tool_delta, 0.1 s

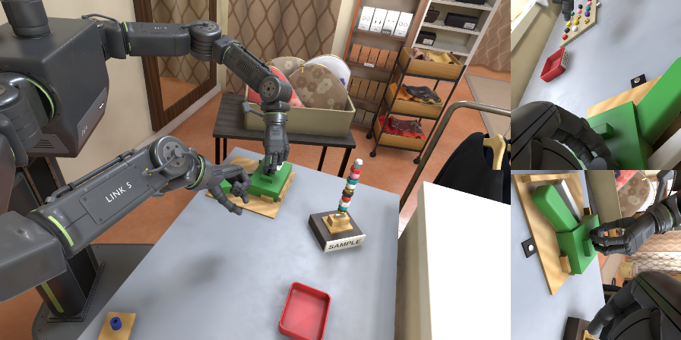R 7 457 454, 61 76 -24, 36 0 93, 12, tips 13 22 104, 13 56 105, 5 37 63, -8 34 55, -18 32 50. L 76 527 675, 0 100 2, -9 -2 100, 18, tips 12 -25 104, 21 -55 105, 5 -55 104, -9 -34 54, -18 -33 48. Base. Camera 585, 5 63 78, 100 -8 0

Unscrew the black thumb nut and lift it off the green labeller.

R500500500500500500501t500500500i500501500m500500500r500500500l500500500 L501500499501501442485t502482494i498511497m500509497r500500499l501499499 B500500500
